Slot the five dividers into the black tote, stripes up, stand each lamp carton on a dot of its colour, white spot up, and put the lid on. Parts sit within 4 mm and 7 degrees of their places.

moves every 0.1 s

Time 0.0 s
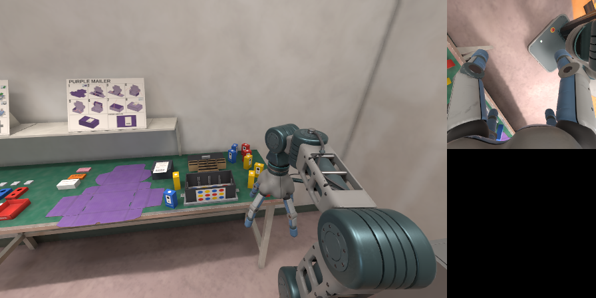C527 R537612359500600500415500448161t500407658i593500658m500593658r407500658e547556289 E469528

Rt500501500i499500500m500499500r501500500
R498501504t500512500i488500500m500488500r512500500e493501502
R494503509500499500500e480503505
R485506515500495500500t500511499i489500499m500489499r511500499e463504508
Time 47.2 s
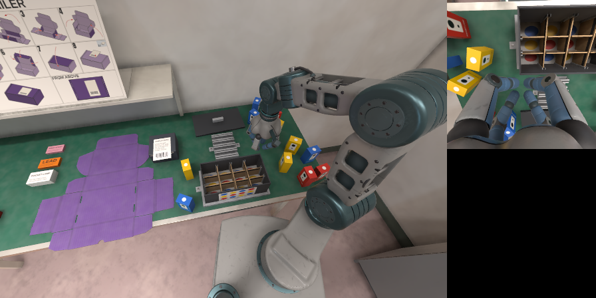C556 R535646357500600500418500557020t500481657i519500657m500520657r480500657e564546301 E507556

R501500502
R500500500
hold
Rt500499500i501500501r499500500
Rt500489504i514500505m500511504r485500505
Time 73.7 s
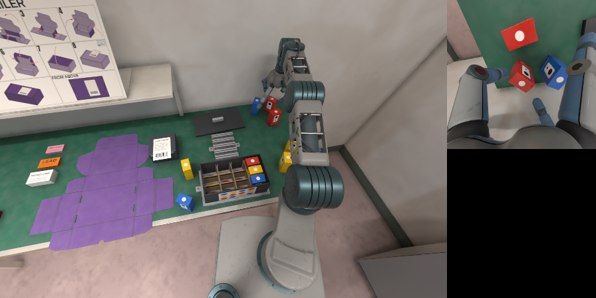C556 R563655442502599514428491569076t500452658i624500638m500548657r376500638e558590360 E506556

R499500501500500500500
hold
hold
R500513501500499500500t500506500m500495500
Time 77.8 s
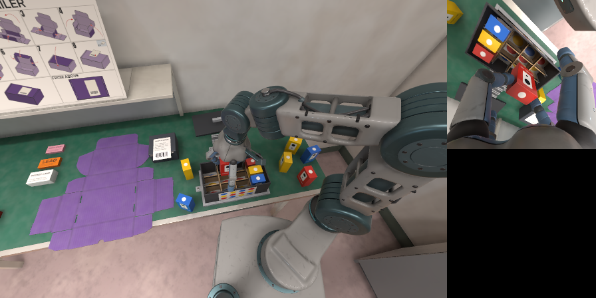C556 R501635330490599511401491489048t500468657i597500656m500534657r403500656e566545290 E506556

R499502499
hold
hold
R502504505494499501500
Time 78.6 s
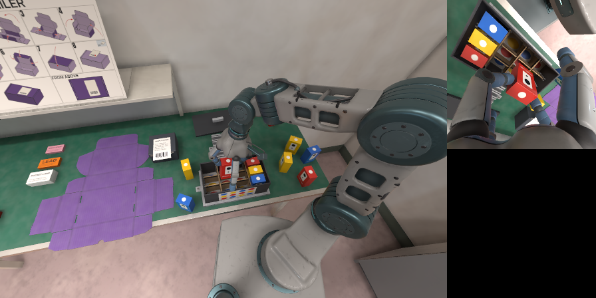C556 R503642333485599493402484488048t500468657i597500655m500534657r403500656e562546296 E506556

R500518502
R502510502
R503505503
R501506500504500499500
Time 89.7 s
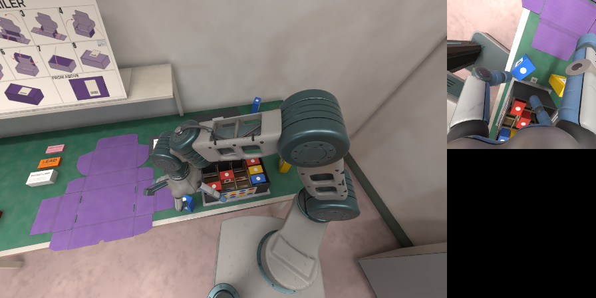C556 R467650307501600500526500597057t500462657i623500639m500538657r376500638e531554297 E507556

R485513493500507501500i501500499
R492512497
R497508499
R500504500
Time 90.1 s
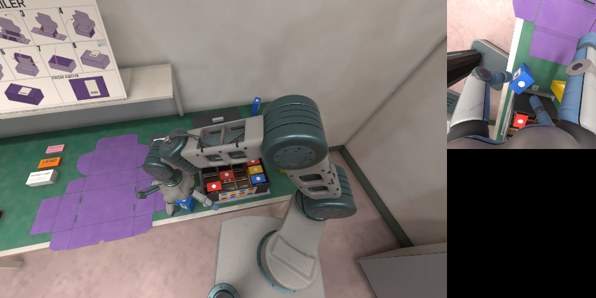C556 R462655305500600500532500595057t500462657i624500638m500538657r376500638e526557298 E507556

R501502500500500500500
hold
hold
R501509500t500505500m500495500
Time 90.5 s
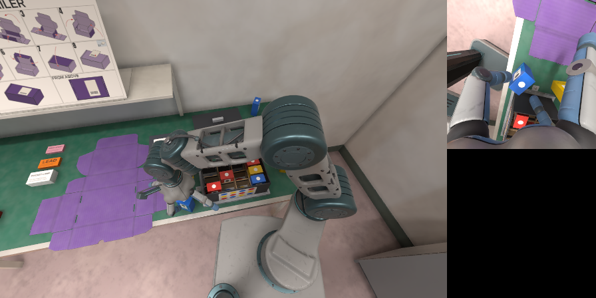C556 R462656305500600500532500595057t500462657i624500638m500538657r376500638e526557298 E506556

R502517500t500511500m500489500
R501516500500499500500t500511500m500489500
R501510500t500511500m500488500
Rt500503500m500497500
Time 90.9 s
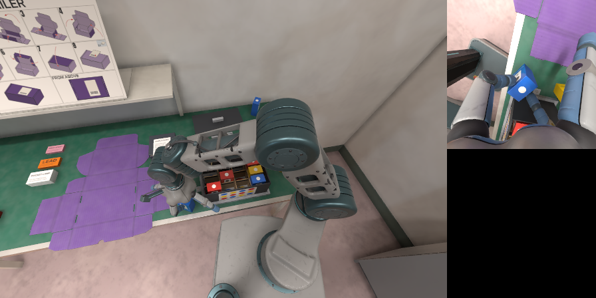C556 R463662305500600500531500595034t500474657i624500638m500526657r376500638e524558298 E506556

Rt500504499i499500501m500494498r502500502
Rt500507496i496500504m500488494r505500505
Rt500511495i493500506m500482492r507500506
Ri493500506m500484492r507500506
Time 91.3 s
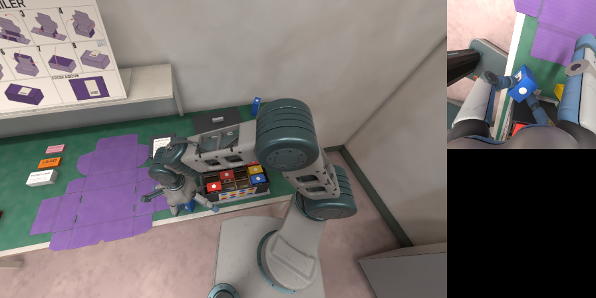C556 R463662305500600500531500595028t500477656i620500641m500523656r380500642e524559298 E506556

R500496500i493500505r507500505
R500491500i493500505r507500505
R500483500500499500500i493500505r507500505
R500475501500498500500t500510496i493500505m500485493r507500505
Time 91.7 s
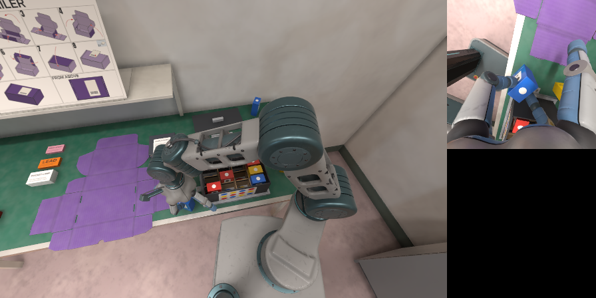C556 R463658305500600500531500595028t500477656i612500648m500523656r388500648e525557298 E506556

R501466502500495500500i493500505r507500505
R503459503500491500500
R506452508500488500500r501500500
R509449514500486499500i501500500r497500498
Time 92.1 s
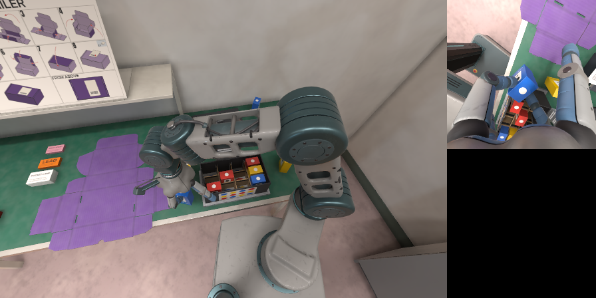C556 R464641307499600500520500598028t500477656i605500653m500523656r395500653e532552298 E506556

R516453523500485499500r498500498
R522461531500485499500i503500498r502500501
R528476540500485499500
R531491544500485499500r505500503
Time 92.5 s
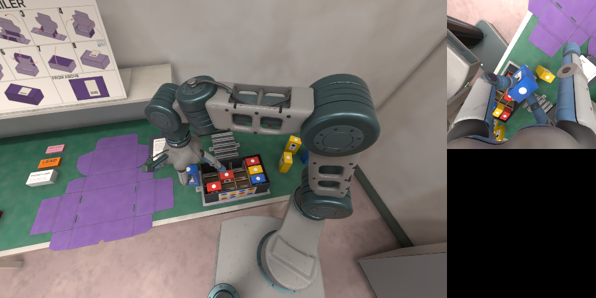C556 R472625319499600500497500600028t500477656i608500651m500523656r395500652e541548300 E506556

R530504542500487499500
R526510536500490500500
R518515526500494500500
R512517517501497500500e501506502
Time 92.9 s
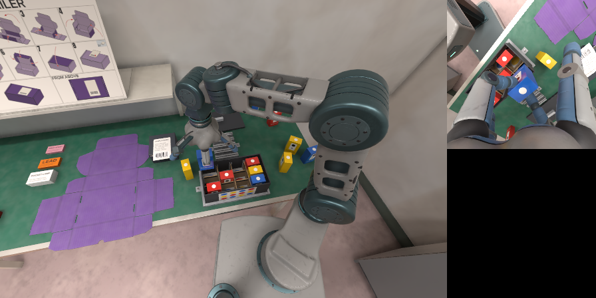C556 R483628335500600499482501598028t500477656i608500651m500523656r398500654e546549303 E506556

R506515508501498499500
R503510502
R500505501
hold
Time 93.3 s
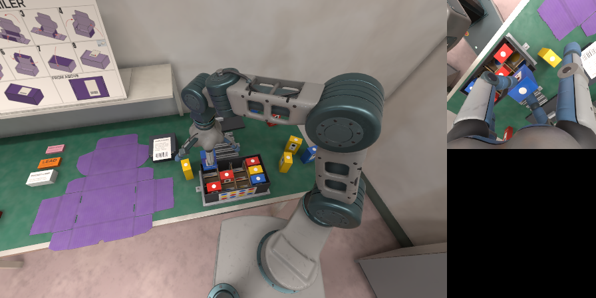C556 R485633337500600500480500598028t500477656i608500651m500523656r398500654e546550303 E507556

hold
hold
R498503501500500502500
R497509503
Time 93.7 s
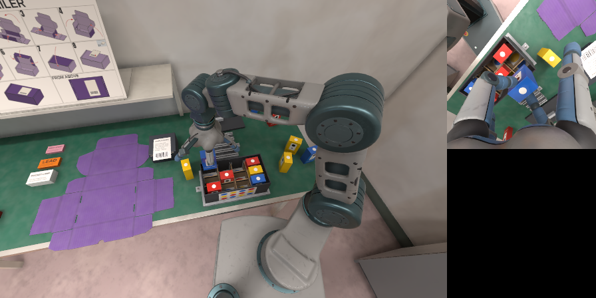C556 R485634337499600500480500598028t500477656i608500651m500523656r398500654e546550303 E506556

R498519503
R499527501500500501500
R500528500
R501525499
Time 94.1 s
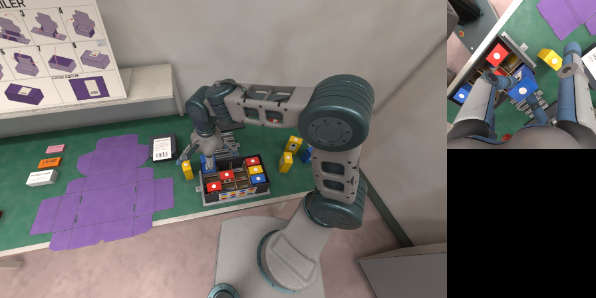C556 R484644338498600500480500598028t500477656i608500651m500523656r398500654e543552305 E507556

R503524498
R505524496
R504518497
R502512499
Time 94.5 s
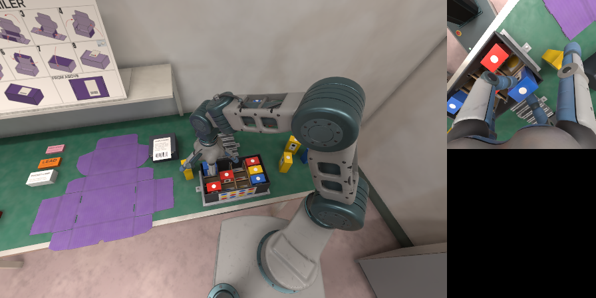C556 R485653337498600500480500598028t500477656i608500651m500523656r398500654e541554305 E506556

hold
R500501500
hold
hold
Rt500505498m500492497
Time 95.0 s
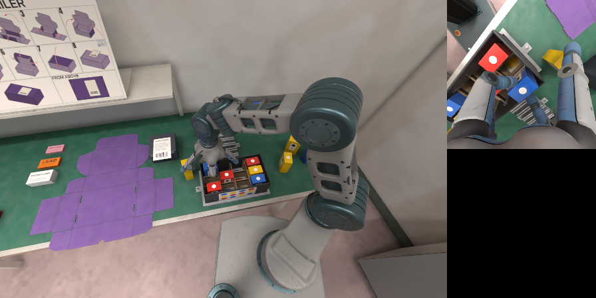C556 R485655337498600500480500598028t500477656i608500651m500523656r398500654e541554306 E506556

Rt500499500m500499500
R500498500t500498500m500502500
R500497500t500496500m500504500
R497492500t500490500i504500497m500511500r494500496
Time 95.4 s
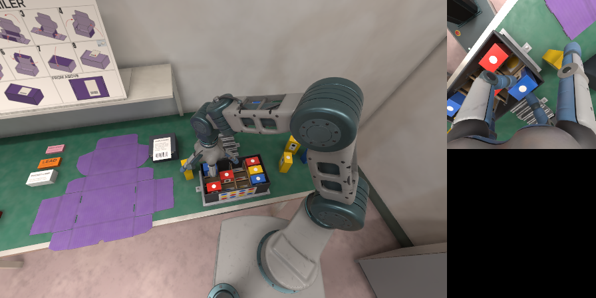C556 R485654337498600500480500598033t500474657i608500651m500526657r398500654e541554305 E506556

R491489502t500478500i507500495m500522500r487500492
R475491505500497499500t500482501r483500488
R460497508500494499500i506500495m500513500
R455501509500493499500i506500495r492500493
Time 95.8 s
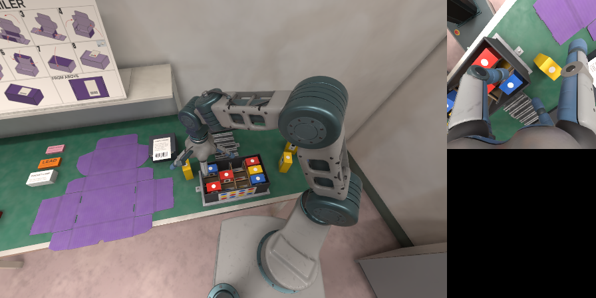C556 R476651339499600500476500597074t500454657i615500646m500546657r383500644e535555309 E506556

R459504508500493499500t500499500i507500494r494500495
R467506506500495499500t500499500i507500494
R475508504501497500500r497500497
R486508502501498500500
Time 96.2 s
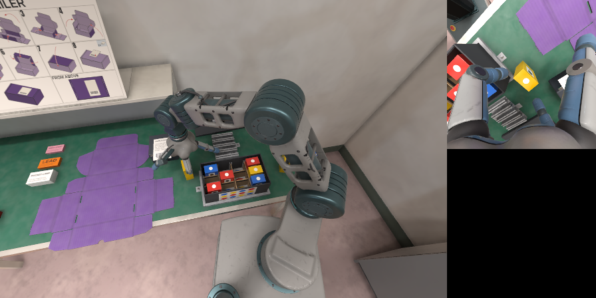C556 R461653341500600500468501595076t500452657i623500639m500548657r377500639e522561313 E507556

R495507501
R498505501
R500502500
hold
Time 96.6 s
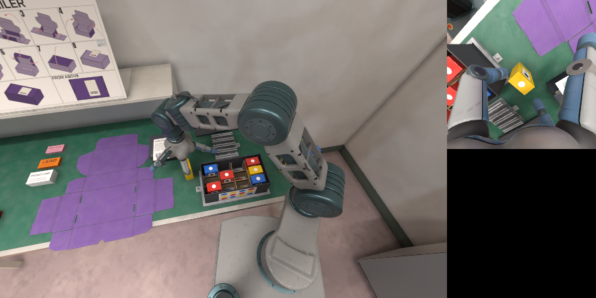C556 R460656342501600500468500595077t500452657i624500639m500548657r376500639e520562314 E506556

hold
R501509500t500506500m500495500e499507500
R501518500t500512500m500489500
R501517500t500512500m500489500
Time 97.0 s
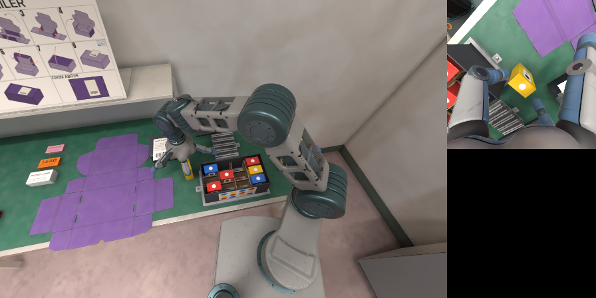C556 R460659342500600500468500595066t500458658i624500639m500543657r376500638e519564314 E506556

R500510500t500512500m500489500
Rt500505500m500490500
Rt500499500m500496500
Rt500505498m500495498
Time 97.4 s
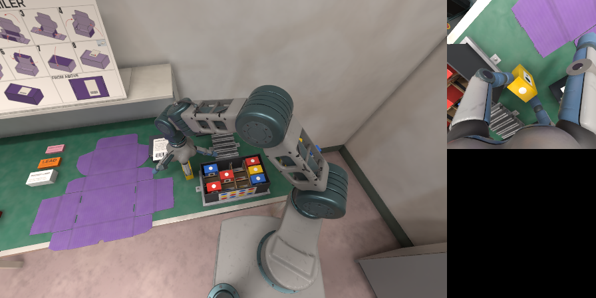C556 R460661342500600500468500595051t500465658i624500639m500534658r376500638e519564315 E506556

Rt500511496i497500503m500489496r503500503
Rt500515494i493500506m500483493r507500506
R500496500t500513495i493500506r507500506
R500490500i493500505m500481493r507500505
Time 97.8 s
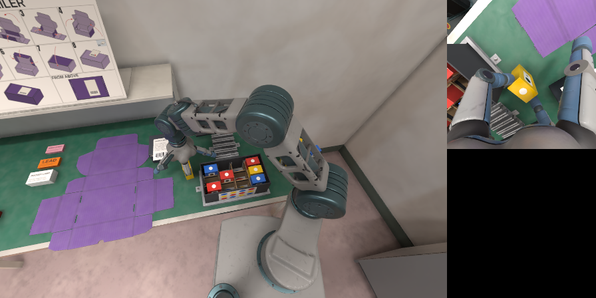C556 R460660342500600500468500595047t500468657i617500644m500535657r382500644e519564314 E506556

R500481500i493500505r507500505
R500472500i493500505r507500505
R500462500500498500500i493500505r507500505
R501454500500495500500i493500505r507500505
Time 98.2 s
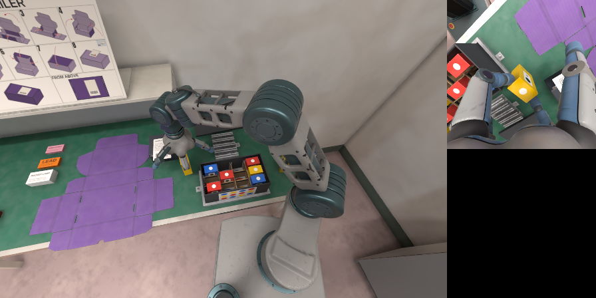C556 R460647342500600500466500594047t500468657i609500650m500534657r391500650e522560313 E506556

R503447499500486500500i493500504r507500504
R507445497500476500500
R519454494500470499500
R532467490500468499500t500511496i496500502r504500502
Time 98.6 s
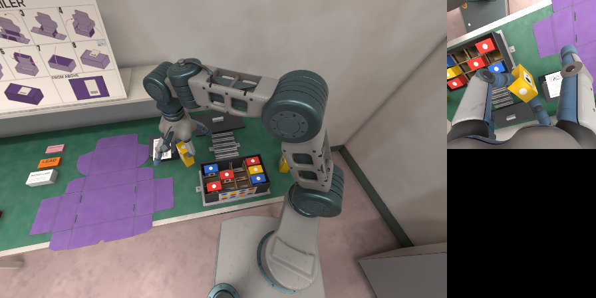C556 R466627340500600500435499576047t500468657i603500653m500534657r397500653e529554310 E506556

R544483486499467499500i496500502m500481492r505500502
R551494484499466499500
R553499484500466499500i497500501r504500502
R553500483500467500500
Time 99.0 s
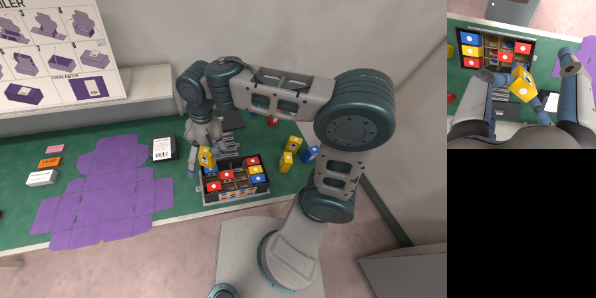C556 R487624333500600501407499536047t500468657i599500655m500534657r402500656e548548302 E506556

R553501483500467500500
R553503483499468499500
R550506484499472498500
R544510486500477499500
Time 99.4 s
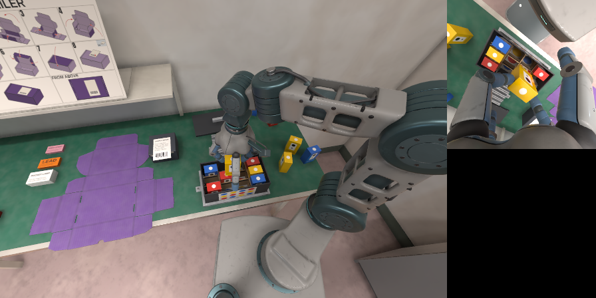C556 R508626327500600500400500492047t500468657i598500655m500534657r403500656e566545291 E506556

R535514489500485499500
R525515492500492499500
R514514496499497499500
R506511498499499500500
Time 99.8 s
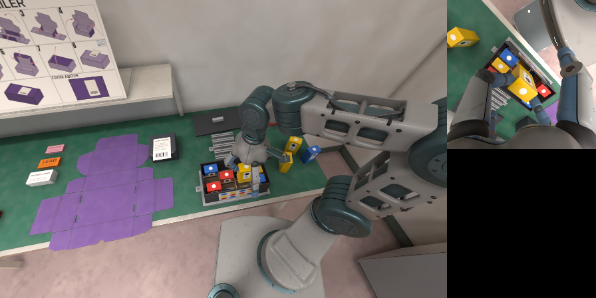C556 R518632324500600500402500481047t500468657i598500655m500534657r403500656e574544285 E506556

hold
R500501500
hold
hold
R499504497503500498500e498500497
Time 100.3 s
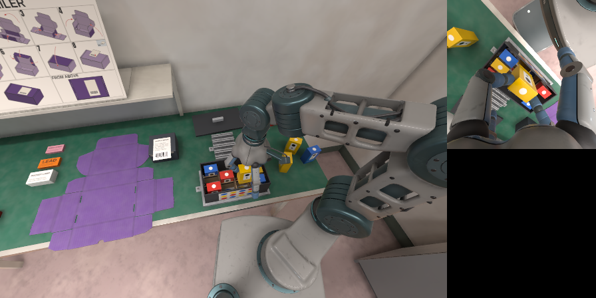C556 R518633324500600500402500481047t500468657i598500655m500534657r403500656e574544285 E506556

R497510494506500497500
R497518493508499496500
R497523496508499496500
R498522498505500497500
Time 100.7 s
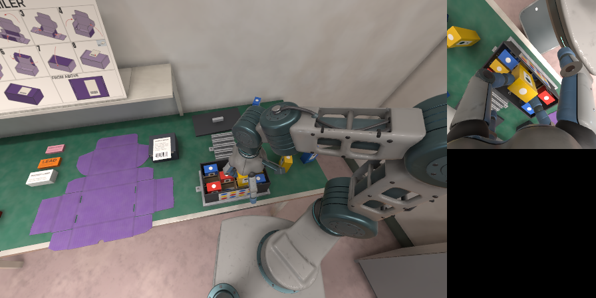C556 R517640322505599510402507480047t500468657i598500655m500534657r403500656e571544285 E506556

R499517498
R499511497
R498506496
R500506499498500502500
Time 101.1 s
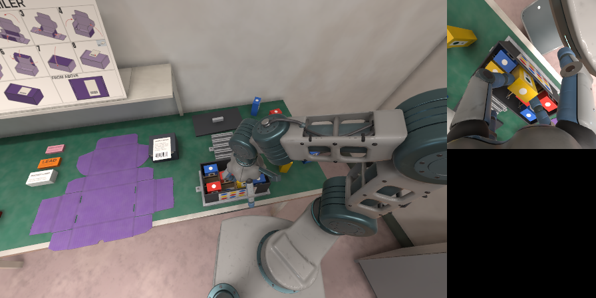C556 R516645321506599511402508481047t500468657i598500655m500534657r403500656e568545287 E506556

R503509504495500503500
R505515507493500505500
R505519508493500506500
R505517506494500504500
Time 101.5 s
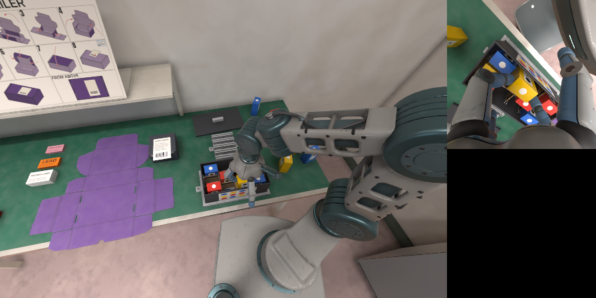C556 R517652323500600503402501480047t500468657i598500655m500534657r403500656e567545288 E506556

R503513504496500503500
R500507502
R500502501
hold
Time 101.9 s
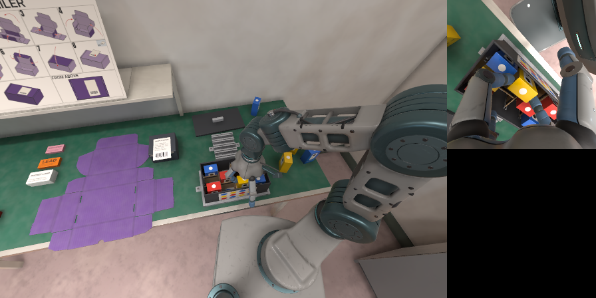C556 R518655324498600499402497480047t500468657i598500655m500534657r403500656e565546290 E506556

hold
R500499500t500508498i499500500m500485494
Rt500503499i499500500m500495498
R500498500t500499500i501500500m500501500
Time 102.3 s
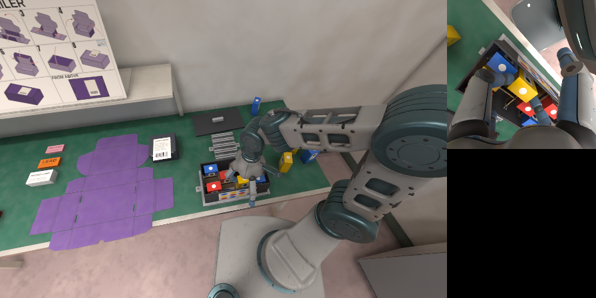C556 R518655324498600499402497480049t500467657i597500655m500535657r403500656e565546290 E506556

R500497500t500497499i501500500m500503500
R503491501t500496500m500504500
R508486504
R524486514500504499500t500497500i509500495m500501500r490500495
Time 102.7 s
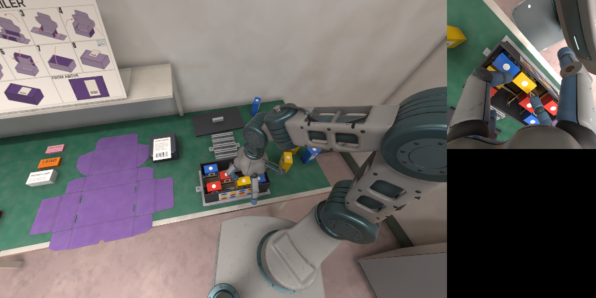C556 R521651325498600499402498481057t500463657i599500655m500539657r403500656e568545289 E506556

R540491523500508499500t500498500i515500491m500501500r483500490
R551496528500510499500t500498500i515500491r483500490
R554500530500511499500i513500491r486500490
R554502531500512499500i510500492r488500491
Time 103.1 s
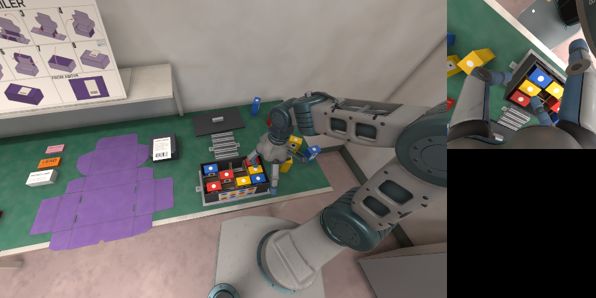C556 R542649337498600499400498496059t500461657i616500645m500539657r383500644e574545286 E506556

R553503530501512498500i509500493
R548504526501511498500r495500495
R541506522501509499500i504500497
R532508519500506499500
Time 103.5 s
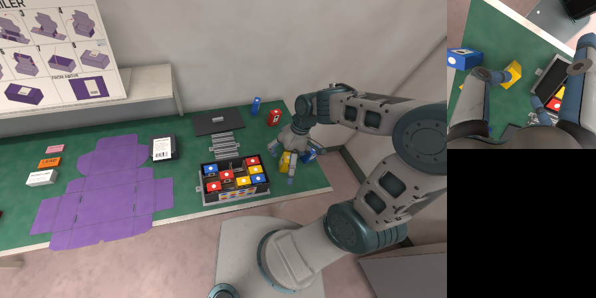C556 R561651348499600500401499510059t500461657i624500639m500539657r377500639e576546289 E507556

R524509514r499500499
R513509508501501499500
R506508504
hold
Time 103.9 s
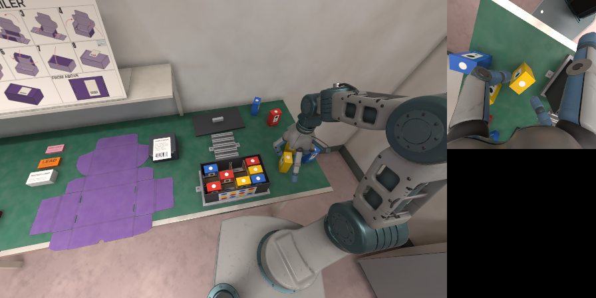C556 R566655351500600500401500512060t500461657i624500638m500539657r376500638e577547294 E506556

hold
hold
hold
hold
R499510500t500510500m500489500
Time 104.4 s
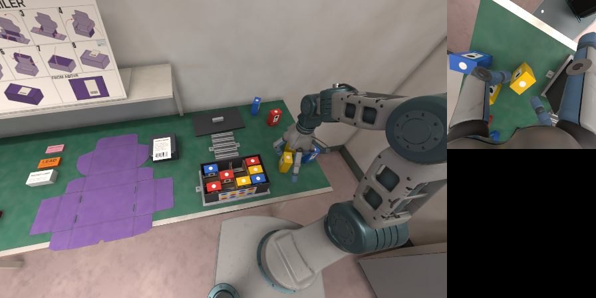C556 R566655351500600500401500512060t500461657i624500638m500539657r376500638e577547294 E506556

R499518500
R500517500t500511500m500489500
R500510499t500511500m500488500
Rt500503501m500497500
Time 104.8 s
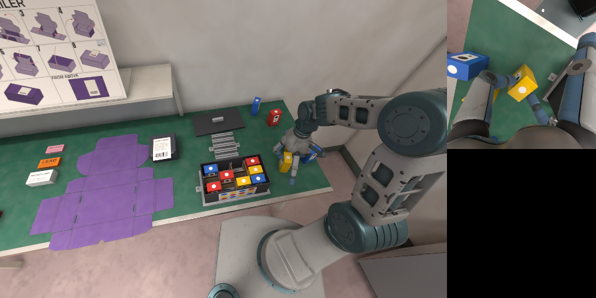C556 R566661351500600500401500512033t500475657i624500638m500526657r376500638e576549298 E506556

R500501500t500503499i499500501m500493498r501500501
Rt500507496i496500504m500488494r504500503
Rt500511494i493500506m500483491r507500506
R500499500i493500506m500484492r507500506
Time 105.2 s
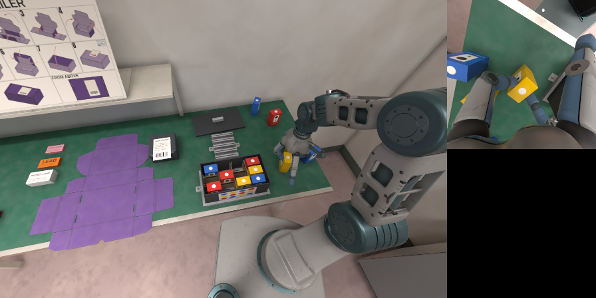C556 R566662351500600500401500512028t500477656i621500641m500523656r380500642e576549298 E506556

R500495500t500510496i493500505m500484493r507500505
R500490500i493500505r507500505
R500481500500501500500i493500505r507500505
R499472500500502500500i493500505r507500505
